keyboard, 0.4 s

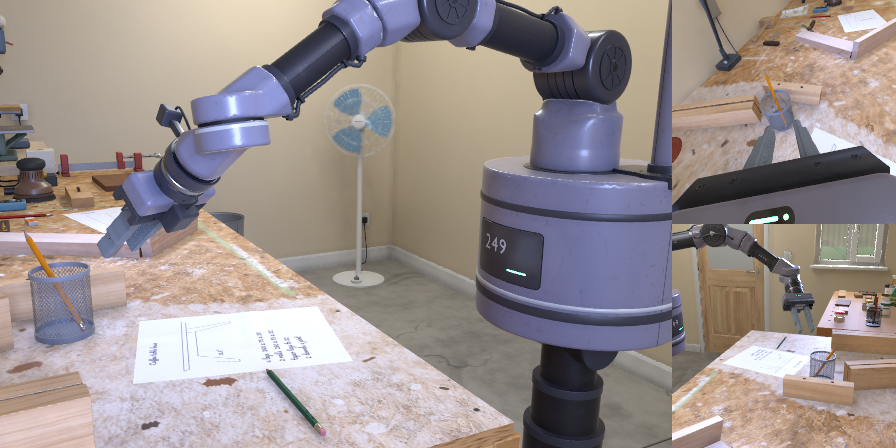R -284 217 839, -64 64 42, 55 1 83, 32. Camera 368, 0 22 98, 100 0 0

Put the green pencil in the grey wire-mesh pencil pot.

> d67 f9 s33 k8 e8 l11
